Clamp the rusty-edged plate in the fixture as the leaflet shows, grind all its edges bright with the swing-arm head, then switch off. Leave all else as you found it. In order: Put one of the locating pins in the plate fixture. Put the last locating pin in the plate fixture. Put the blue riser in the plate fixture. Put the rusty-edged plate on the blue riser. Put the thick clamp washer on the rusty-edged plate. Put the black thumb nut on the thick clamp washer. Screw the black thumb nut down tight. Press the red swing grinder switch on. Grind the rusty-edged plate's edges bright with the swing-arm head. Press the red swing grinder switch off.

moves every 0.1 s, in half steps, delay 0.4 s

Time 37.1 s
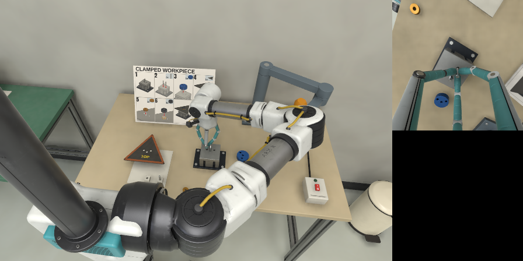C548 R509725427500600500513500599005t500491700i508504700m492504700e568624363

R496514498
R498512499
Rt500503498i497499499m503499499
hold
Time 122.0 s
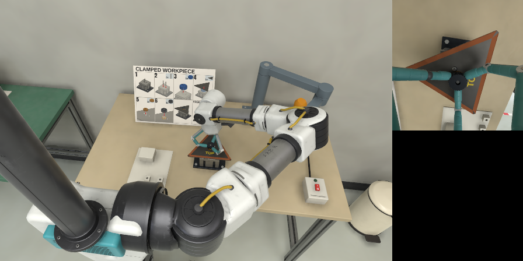C548 R513730424500600500443500418027t500480665i518510666m483511666e570624361

R497496496501642498500
R496494498501642498500
R496494498500640500500
R496496498500606500500
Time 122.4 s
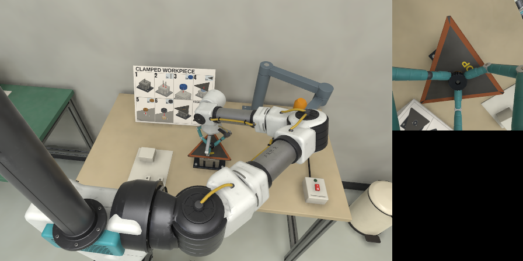C548 R513730424499600500401499484027t500480665i518510666m483511666e571625360

R496496498500564500500
hold
Rt500519490m520485487
hold
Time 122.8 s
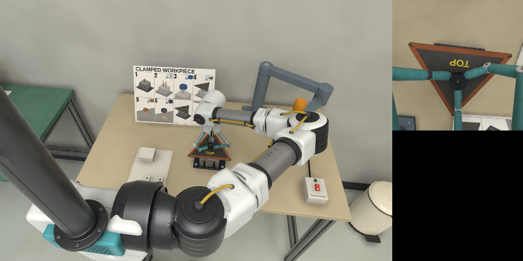C548 R513730424500600500420500559027t500480665i518510666m483511666e571627360

hold
R496496498500512500500
R498496499500522500500e499494502
R499496497500532500500
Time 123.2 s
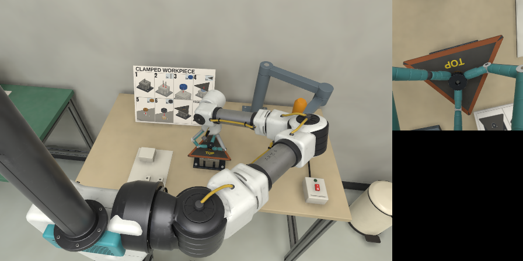C548 R513730424500600500439500579027t500480665i518510666m483511666e571628359

R496494498500534500500
R496496498500536500500
R496496498500536500500
R496496498501538498500
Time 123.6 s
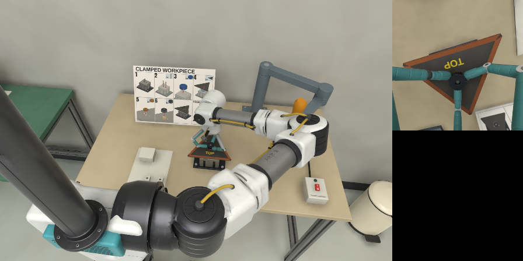C548 R513730424500600500443500582027t500480666i518510666m483510666e571628359

R496494498501538498500
R496494498500538500500
R496496498500536500500
R498496499500536500500
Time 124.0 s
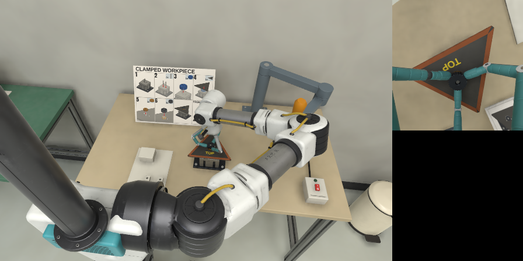C548 R513730424499600500460500592027t500480666i518509666m483510666e571628359

R499496497500536500500i476489485m520483486
R498496499500538500500
R496494498500538500500
R496494498500538500500
